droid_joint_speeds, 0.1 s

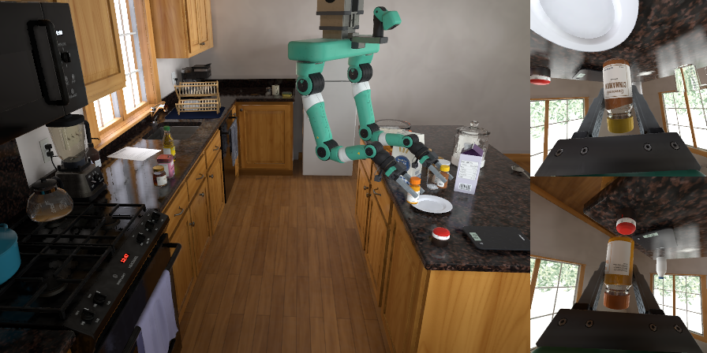R joints 0 14 97 0 -53 0, 545 -201 194, 85 0 -53, 0 100 0, 43. L joints -5 10 89 2 -42 -3, 526 143 138, 84 -11 -53, 13 99 0, 42. Torso joints 553. Base. Camera 1124 -1606 867, -65 65 -39, 71 70 -2

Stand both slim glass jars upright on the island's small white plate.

[0.00, 0.00, 0.00, 0.00, 0.00, 0.00, 0.59, -0.11, 0.05, -0.53, 0.12, 0.48, -0.16, 0.60, 0.000, 0.000, 0.000, 0.00]
